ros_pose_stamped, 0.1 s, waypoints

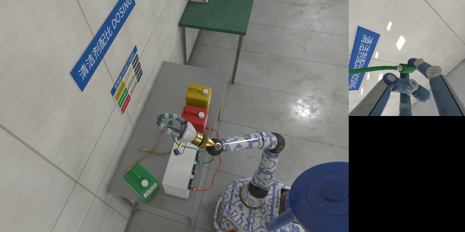R 551 13 1694, 89 -3 45, -45 1 89, 22, tips 0 28 103, 14 2 150, -14 3 150. Base. Camera 292 474 2559, 21 -49 -85, -96 -28 -8
pose: {position: {x: 0.5514, y: 0.0131, z: 1.6943}, orientation: {x: 0.377, y: 0.363, z: 0.593, w: 0.612}}
gripper: {position: 0.0219}
thumb: {thumb_x: 0.0000, thumb_y: 0.0279, thumb_z: 0.1027}
index: {index_x: 0.0144, index_y: 0.0022, index_z: 0.1499}
middle: {middle_x: -0.0141, middle_y: 0.0029, middle_z: 0.1496}
base: {forward: 0.0000, left: 0.0000, turn_left: 0.000}

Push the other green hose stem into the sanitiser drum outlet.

pose: {position: {x: 0.5465, y: 0.0339, z: 1.6686}, orientation: {x: 0.410, y: 0.348, z: 0.545, w: 0.643}}
gripper: {position: 0.0073}
index: {index_x: 0.0001, index_y: 0.0003, index_z: 0.1437}
middle: {middle_x: 0.0008, middle_y: 0.0002, middle_z: 0.1438}
base: {forward: 0.0000, left: 0.0005, turn_left: 0.000}
